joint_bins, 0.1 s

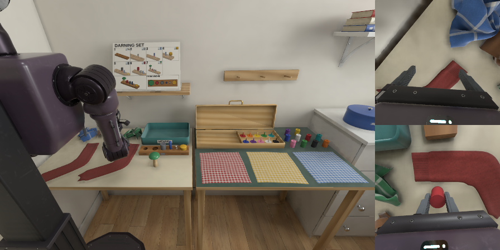R joints 11 -4 -29 85 18 -96 100, 471 -44 865, 1 0 -100, -100 -1 -1, 35. L joints 11 -4 15 89 -38 -101 66, 495 249 883, 0 0 -100, 67 -74 0, 110. Torso joints 844. Base. Camera -435 -520 1482, 88 3 -48, 2 -100 -2

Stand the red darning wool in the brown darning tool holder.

125 132 135 135 127 125 122 70 128 128 128 128 128 128 128 255 128 128 128 128
